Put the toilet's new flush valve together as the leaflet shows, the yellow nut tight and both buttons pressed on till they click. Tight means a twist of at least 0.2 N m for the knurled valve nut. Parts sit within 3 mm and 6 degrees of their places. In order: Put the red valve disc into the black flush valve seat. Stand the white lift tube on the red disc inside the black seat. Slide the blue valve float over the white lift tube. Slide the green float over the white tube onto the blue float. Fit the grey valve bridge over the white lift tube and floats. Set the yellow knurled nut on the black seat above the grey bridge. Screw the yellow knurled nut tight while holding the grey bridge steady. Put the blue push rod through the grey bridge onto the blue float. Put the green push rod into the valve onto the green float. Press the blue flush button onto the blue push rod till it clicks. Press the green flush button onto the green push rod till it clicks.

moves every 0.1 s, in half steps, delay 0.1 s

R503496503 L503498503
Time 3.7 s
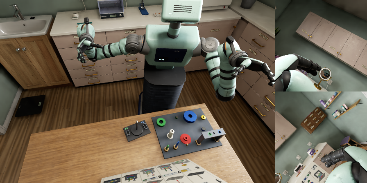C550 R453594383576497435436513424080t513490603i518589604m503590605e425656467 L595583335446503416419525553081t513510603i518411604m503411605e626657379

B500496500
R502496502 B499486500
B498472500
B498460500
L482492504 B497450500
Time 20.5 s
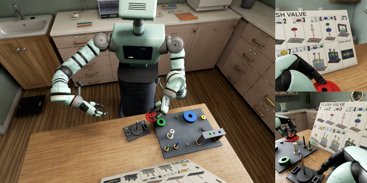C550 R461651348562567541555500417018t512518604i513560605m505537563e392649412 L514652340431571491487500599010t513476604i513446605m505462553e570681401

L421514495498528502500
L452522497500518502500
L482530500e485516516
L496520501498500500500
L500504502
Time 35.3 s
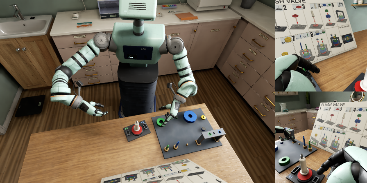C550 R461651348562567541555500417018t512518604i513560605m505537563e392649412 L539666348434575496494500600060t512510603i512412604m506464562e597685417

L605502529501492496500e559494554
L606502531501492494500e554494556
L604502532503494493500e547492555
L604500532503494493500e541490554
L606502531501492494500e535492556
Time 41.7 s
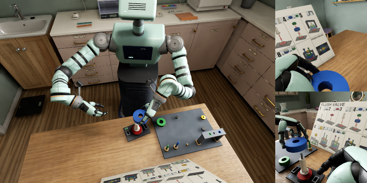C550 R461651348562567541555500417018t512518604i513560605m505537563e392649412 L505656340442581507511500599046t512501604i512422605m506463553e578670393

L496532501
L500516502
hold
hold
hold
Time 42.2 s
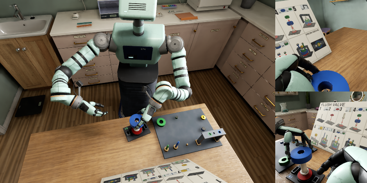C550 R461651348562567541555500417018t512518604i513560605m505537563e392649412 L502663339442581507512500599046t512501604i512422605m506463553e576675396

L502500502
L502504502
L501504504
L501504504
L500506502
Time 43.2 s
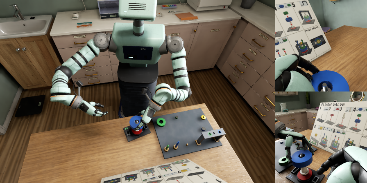C550 R461651348562567541555500417018t512518604i513560605m505537563e392649412 L502668339442581507512500599046t512501604i512422605m506463553e576677398

hold
L503512503
L503530503
L501540504
L500540502
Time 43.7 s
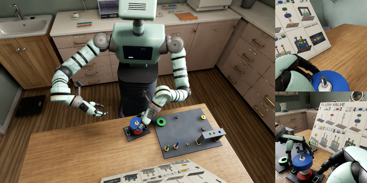C550 R461651348562567541555500417018t512518604i513560605m505537563e392649412 L502672339442581507512500599046t512501604i512421605m506463553e576679400

L502534502
L503526503
L501514504
hold
hold
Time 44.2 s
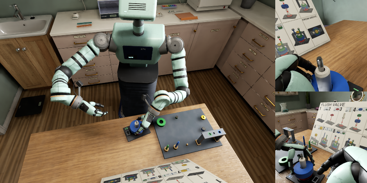C550 R461651348562567541555500417018t512518604i513560605m505537563e392649412 L502680340442581507512500599046t512500604i512421605m506463553e577683404

hold
Lt500488501i500512501
Lt499500500i500500501
Lt500501500i500499500
Lt500501500i500499500
Lt500501500i500499500
Lt500502500i500498500
Lt500507500i500493499m500501503
Lt500506500i500493498m500500505
L502496502t500503500i500496499m500500505
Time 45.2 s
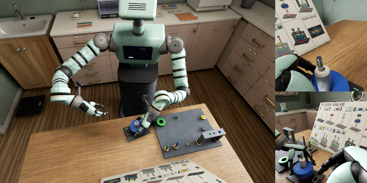C550 R461651348562567541555500417018t512518604i513560605m505537563e392649412 L502680340442581507512500599058t513509604i512413604m506463556e577683404

Lm500500505
Li500501500m500500504
Lm500500504
L506488501
L515470501
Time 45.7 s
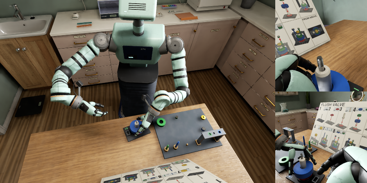C550 R461651348562567541555500417018t512518604i513560605m505537563e392649412 L502680339442581507512500599058t513509604i512413604m506463562e577683404

L525462502t500493501i500509502
L536464506500498502500e516492498
L554472512501494504500i500507501
L577482522501492504500t500496500
L594490528501490506500t500496501i500504501m500500499
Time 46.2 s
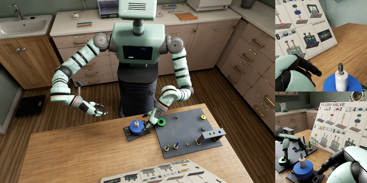C550 R461651348562567541555500417018t512518604i513560605m505537563e392649412 L515672342440580505508500600047t513501605i512421606m506463562e586681406

L599492529499488506500t500500499i501500500m499500500
L597492529501488506500t500498500i500503500e559510552
L597494529501488506500t500490500i500510500m500500498
L586502526501490504500t500500499i500498500m500501500
L565516522501492504500t500502499
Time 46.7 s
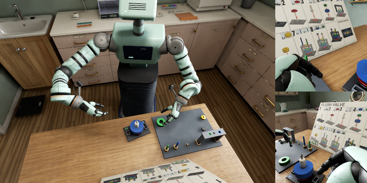C550 R461651348562567541555500417018t512518604i513560605m505537563e392649412 L539671348436577498497500600037t513495605i513428606m505463561e601684418

L535526517501494504500m500500501
L504530507t500503500i500498499
L490522502e479518509
L494508501e486510501
L498500502500498500500
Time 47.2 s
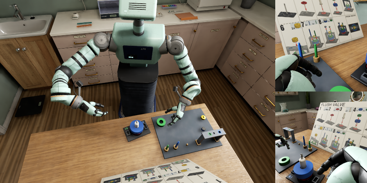C550 R461651348562567541555500417018t512518604i513560605m505537563e392649412 L545677350434575496494500600045t513500604i513422605m505463562e603688428

hold
L500496502
L494504501
L482520502
L476530501
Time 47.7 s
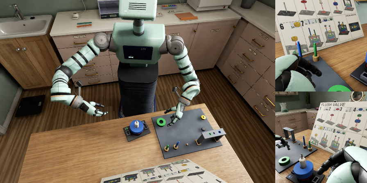C550 R461651348562567541555500417018t512518604i513560605m505537563e392649412 L543680351434575496493500600045t513500604i513422605m505463562e601690429

L474534502
L478530501
L484522502
L490514500
hold
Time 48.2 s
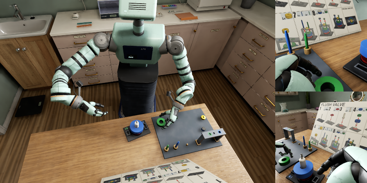C550 R461651348562567541555500417018t512518604i513560605m505537563e392649412 L537687350434575496493500600045t513500604i513422605m505463562e597693431

L498498502
Lt500497500i500504500
Lt500494500i500506500
Li500506500
Lt500495500i500506500
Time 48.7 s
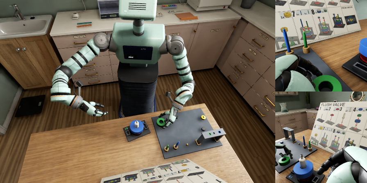C550 R461651348562567541555500417018t512518604i513560605m505537563e392649412 L537688350434575496493500600039t513497604i513426605m505463562e596694431

Lt500496500i500506500
Lt500496500i500505500
Lt500496500i500505500
Lt500501500i500502500
Lt500494500i500507500
Lt501485499i501515498m500500497
Lt501478497i502520496
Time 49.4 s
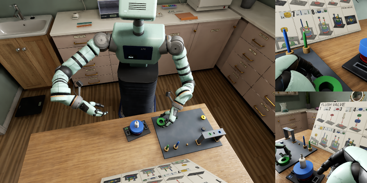C550 R461651348562567541555500417018t512518604i513560605m505537563e392649412 L537688350434575496493500600031t513492604i513434605m505463562e596694431

hold
Lt501477496i502521495m500500497
hold
Lm500500497
L500494502m500500497
L500478502
L496456501e500488471
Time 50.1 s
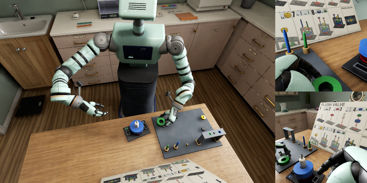C550 R461651348562567541555500417018t512518604i513560605m505537563e392649412 L537686350434575496493500600029t513490605i512435605m505463555e596693430

L485438495500502498500m500500498
L469424491500506500500
L458414487500508500500
L451408484500508500500
L442414480500508500500e464448416
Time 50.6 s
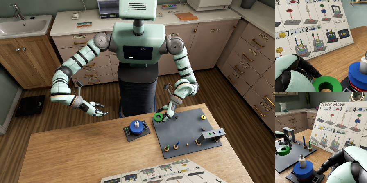C550 R461651348562567541555500417018t512518604i513560605m505537563e392649412 L529668348435576499498500600029t513490605i512435605m505463553e596685416

L431430477500508500500
L414456474498508502500
L407484472498506502500
L423512476498504500500
L445532484498504500500
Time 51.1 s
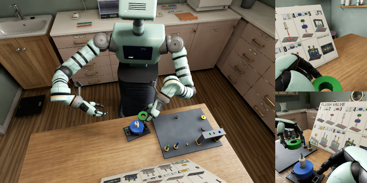C550 R461651348562567541555500417018t512518604i513560605m505537563e392649412 L506657340435576504505500600029t513490605i512435605m505463553e579674397

L473540492
L494538499t500478496i504521495m500499499
L501522504
hold
hold
